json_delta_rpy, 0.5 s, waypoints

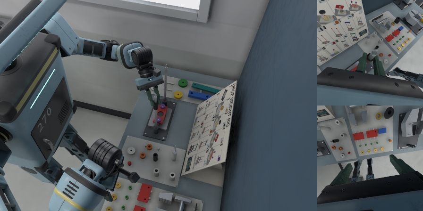R 387 -191 312, 0 0 -100, 0 -100 0, 110. L 438 199 259, 40 -54 -74, -80 -60 0, 20. Base. Camera 593 -460 1182, -12 57 -81, 98 22 1

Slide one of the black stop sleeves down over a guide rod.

{"right": {"position": {"x": 0.0, "y": -0.1, "z": 0.1}}, "left": {"position": {"x": 0.2, "y": 0.1, "z": -123.4}, "rotation": {"roll": 0.1, "pitch": -0.1, "yaw": 0.1}, "grip": 0.09}, "base": {"forward": 0.0, "left": -0.1, "turn_left": 0.0}}
